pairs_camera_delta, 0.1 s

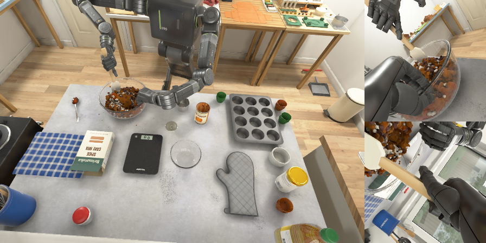R -413 -251 912, -55 80 -23, 83 55 -7, 0, tips 65 98 76, 23 44 59, 6 45 53, -12 42 47, -28 38 44. L -208 -118 1004, -38 31 87, 72 69 7, 0, tips 17 -40 123, 21 -54 126, 4 -50 125, -13 -47 122, -27 -52 109. Base. Camera 865, 4 -57 -82

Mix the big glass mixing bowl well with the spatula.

R: position x=+5 y=+22 z=+21 rotation rx=-2.7 ry=+1.9 rz=-1.1 thumb thumb_x=+0 thumb_y=-2 thumb_z=+3 index index_x=+1 index_y=+1 index_z=-2 middle middle_x=+0 middle_y=+2 middle_z=+0 ring ring_x=+0 ring_y=+2 ring_z=+0 little little_x=+0 little_y=+1 little_z=-1 | L: position x=+0 y=-1 z=-1 rotation rx=+0.0 ry=-0.1 rz=+0.1 thumb thumb_x=-4 thumb_y=-33 thumb_z=-19 index index_x=-1 index_y=+22 index_z=-11 middle middle_x=+1 middle_y=+13 middle_z=-8 ring ring_x=+1 ring_y=+4 ring_z=-2 little little_x=+0 little_y=+0 little_z=+0 | base forward=+0 left=+0 turn_left=+0.0
